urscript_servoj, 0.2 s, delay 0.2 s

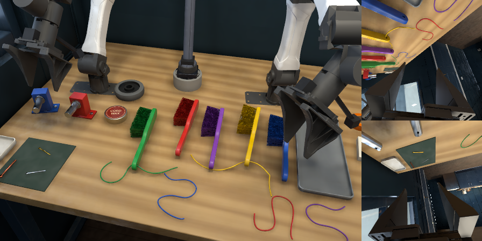R joints -10 -39 128 45 91 1, 301 -343 1024, 71 -14 -69, 20 98 1, 75. L joints -7 -1 106 47 52 -76, 433 275 1003, 45 -56 -70, 89 31 33, 75. Camera 930 80 1474, -76 -9 -65, -11 99 0
servoj([-0.1719, -0.6726, 2.2271, 0.7841, 1.5842, 0.0259]) # right
rq_move(0) # right
servoj([-0.1228, -0.0244, 1.8527, 0.8186, 0.9111, -1.3208]) # left
rq_move(0) # left

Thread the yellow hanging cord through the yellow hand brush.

halt
